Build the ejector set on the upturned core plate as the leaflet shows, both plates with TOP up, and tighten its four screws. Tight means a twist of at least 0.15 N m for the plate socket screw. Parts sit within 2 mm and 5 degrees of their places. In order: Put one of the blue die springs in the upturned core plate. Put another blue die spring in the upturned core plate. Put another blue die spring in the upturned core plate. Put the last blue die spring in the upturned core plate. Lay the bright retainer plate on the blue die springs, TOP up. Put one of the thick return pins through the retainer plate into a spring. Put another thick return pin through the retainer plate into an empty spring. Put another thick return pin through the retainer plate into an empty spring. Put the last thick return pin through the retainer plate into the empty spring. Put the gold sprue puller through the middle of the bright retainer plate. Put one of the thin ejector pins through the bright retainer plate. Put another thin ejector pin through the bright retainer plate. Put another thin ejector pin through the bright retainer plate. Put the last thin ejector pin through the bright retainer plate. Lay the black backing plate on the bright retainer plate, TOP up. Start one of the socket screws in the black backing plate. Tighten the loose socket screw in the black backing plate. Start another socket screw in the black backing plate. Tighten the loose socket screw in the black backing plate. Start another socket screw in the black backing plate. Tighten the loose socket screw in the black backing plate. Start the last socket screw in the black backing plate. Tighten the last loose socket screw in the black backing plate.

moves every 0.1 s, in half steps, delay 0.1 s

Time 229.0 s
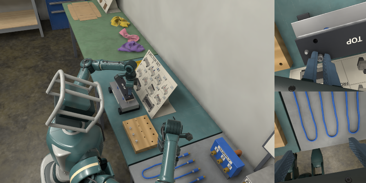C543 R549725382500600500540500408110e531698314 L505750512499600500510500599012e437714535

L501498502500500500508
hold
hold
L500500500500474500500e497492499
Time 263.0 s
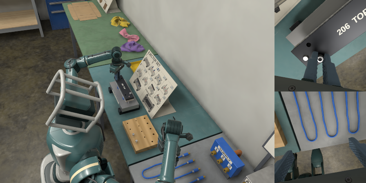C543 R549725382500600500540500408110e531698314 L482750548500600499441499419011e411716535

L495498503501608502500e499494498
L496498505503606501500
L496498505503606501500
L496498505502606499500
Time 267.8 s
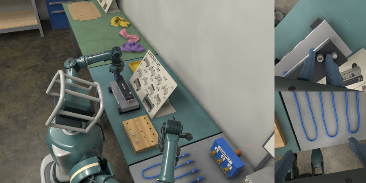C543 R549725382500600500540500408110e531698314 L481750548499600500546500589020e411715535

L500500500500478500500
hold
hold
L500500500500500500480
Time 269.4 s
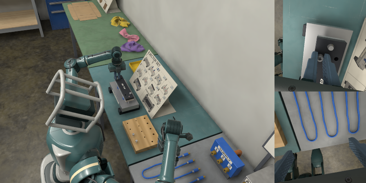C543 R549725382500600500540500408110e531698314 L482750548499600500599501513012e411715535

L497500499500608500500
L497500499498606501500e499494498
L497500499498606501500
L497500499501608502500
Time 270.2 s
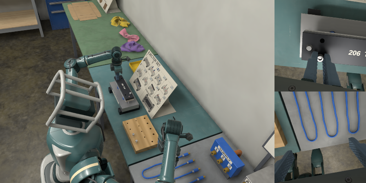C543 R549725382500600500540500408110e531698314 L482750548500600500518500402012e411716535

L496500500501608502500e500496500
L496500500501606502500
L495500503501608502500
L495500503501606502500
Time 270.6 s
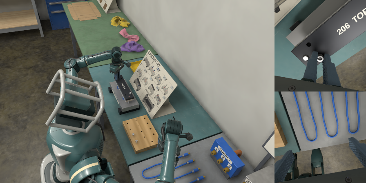C543 R549725382500600500540500408110e531698314 L482750548500600499441500419012e411715535

L495500503501606502500
L497500502501606502500
L497498502501606502500e499494498
L498498504500608500500
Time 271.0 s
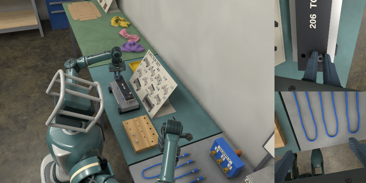C543 R549725382500600500540500408110e531698314 L482750548500600499401499488012e411716535

L498498504502608499500
L498498504502606499500
L498498504502606499500
L499498503502602499500
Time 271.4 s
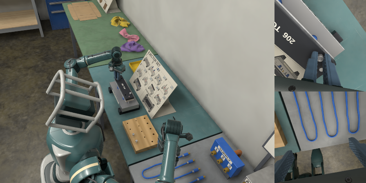C543 R549725382500600500540500408110e531698314 L482750548499600499422500563012e411716535

L499498503500562500500
hold
hold
L499498503502500499500
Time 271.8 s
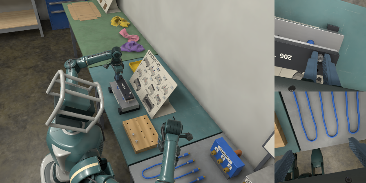C543 R549725382500600500540500408110e531698314 L482750548499600499461500592012e411716535

hold
hold
L499498503500498500510
L499498503500498500508
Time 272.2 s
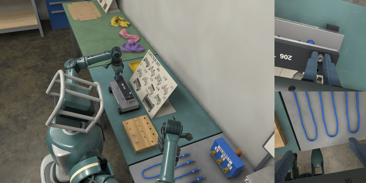C543 R549725382500600500540500408110e531698314 L482750548499600499462500592012e411716535

hold
hold
L500500500503492501500
L500500500501454502500e499490498
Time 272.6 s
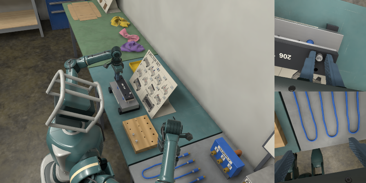C543 R549725382500600500540500408110e531698314 L481750548499600499460500592020e411716535

L500500500500414500500
L500500500500396500500
L500502500500392500500
L500500500500392500500
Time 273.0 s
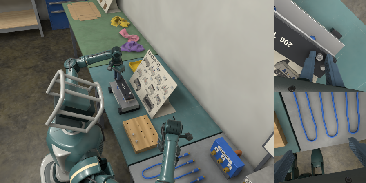C543 R549725382500600500540500408110e531698314 L481750548499600500419499559020e411715535

L500500500500394500500
L500500500500392500500
L500500500500392500500
L500500500500392500500e496492498
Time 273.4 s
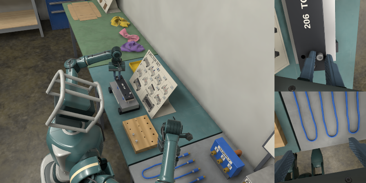C543 R549725382500600500540500408110e531698314 L481750548499600500402499482020e411716535

L500500500500394500500
L500498500500394500500
L500500500500394500500
L500500500500392500500
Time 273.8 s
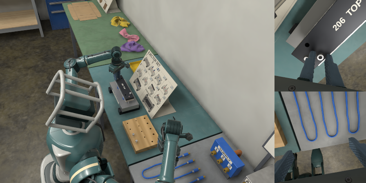C543 R549725382500600500540500408110e531698314 L481750548499600500445499416020e411715535

L499500498500392500500
L500500500500392500500
L500500500500392500500
L500500500500392500500e500496500
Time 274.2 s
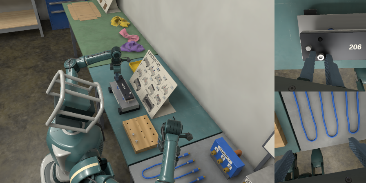C543 R549725382500600500540500408110e531698314 L481750548500600500533500406020e411716535

L500500500500392500500
L500500500499394498500
L500502500500394500500
L500500500500392500500e502492499
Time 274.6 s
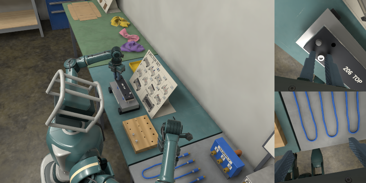C543 R549725382500600500540500408110e531698314 L481750548500600500587500450020e411715535

L500500500500392500500
L500498500500392500500
L500500500500392500500
L500500500500394500500
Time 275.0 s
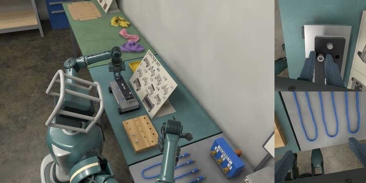C543 R549725382500600500540500408110e531698314 L481750548499600500596501528020e411715535

L500500500500392500500
L500500500500392500500
L500500500500400500500
L500500500500436500500e496492498
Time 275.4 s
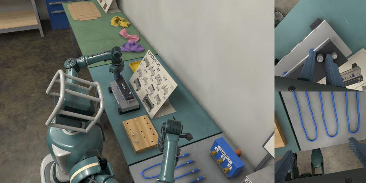C543 R549725382500600500540500408110e531698314 L481750548499600500546501589020e411715535

hold
hold
L500500500500500500500
L500500500
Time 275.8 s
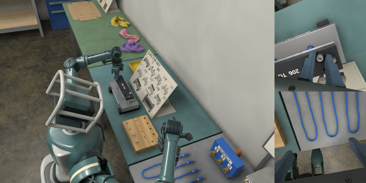C543 R549725382500600500540500408110e531698314 L481750548499600500519501598020e411714535

hold
hold
hold
L500500500500500500480
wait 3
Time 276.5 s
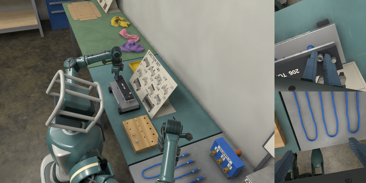C543 R549725382500600500540500408110e531698314 L481750548499600500519501598012e411714535

L500500500500524500500
L500500500500564500500
L500500500500592500500
L500500500500600500500
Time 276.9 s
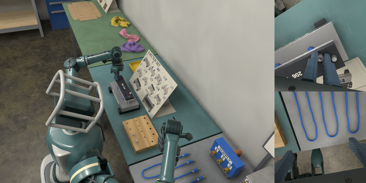C543 R549725382500600500540500408110e531698314 L481750548499600500549501587012e411715535

L500500500500602500500
L500500500500602500500
L499500498500602500500
L499500498500600500500e497498499
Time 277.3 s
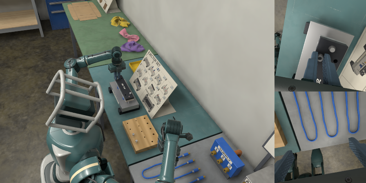C543 R549725382500600500540500408110e531698314 L482750548499600500593501538012e411715535

L499500498500600500500
L497500499500602500500
L497500499498604501500
L497500499498602501500
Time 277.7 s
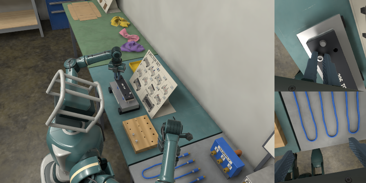C543 R549725382500600500540500408110e531698314 L482750548500600501593500464011e411715535

L497500499501602502500e497498499
L496500500501602502500
L496500500501602502500
L496500500499602503500
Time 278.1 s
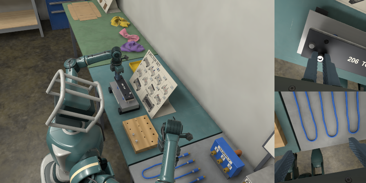C543 R549725382500600500540500408110e531698314 L482750548500600500541500409011e411715535

L496500500501602502500
L498500501500602500500e499494498
L501500502500602500500
L500500500500602500500
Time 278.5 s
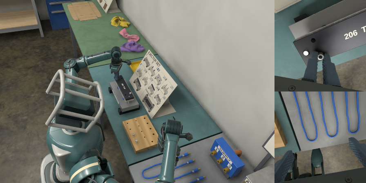C543 R549725382500600500540500408110e531698314 L481750548500600500466499406011e411715535

L500500500500604500500
L500500500500604500500
L501500497500604500500
L499500498500604500500
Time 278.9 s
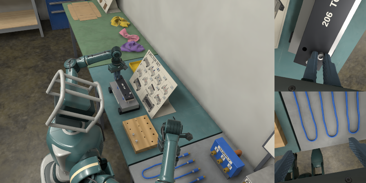C543 R549725382500600500540500408110e531698314 L481750549500600500411499455012e411716535

L499500498500578500500
L497500499500536500500
L497500499500512500500
hold
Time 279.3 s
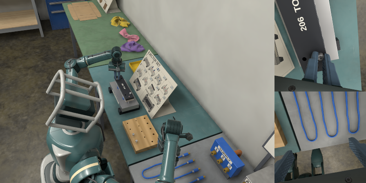C543 R549725382500600500540500408110e531698314 L482750548500600500400500509011e411716535

hold
L497500499501500502510
hold
hold
